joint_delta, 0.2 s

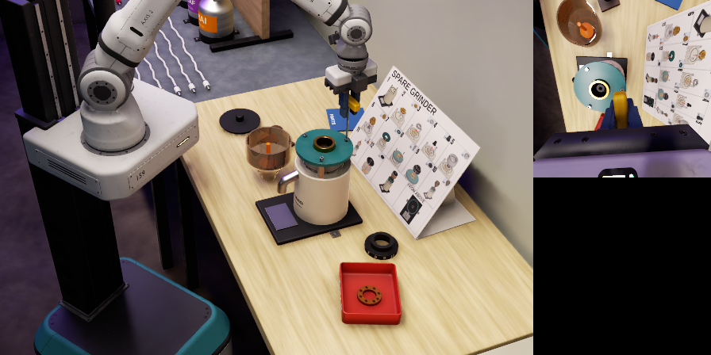R joints -34 30 97 0 53 -119, 518 309 301, 1 1 -100, 46 89 1, 16. Torso joints 574. Base. Camera 1201 -1017 1343, -43 63 -64, 82 57 0

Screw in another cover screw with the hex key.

R499502502497496783485 B500500500
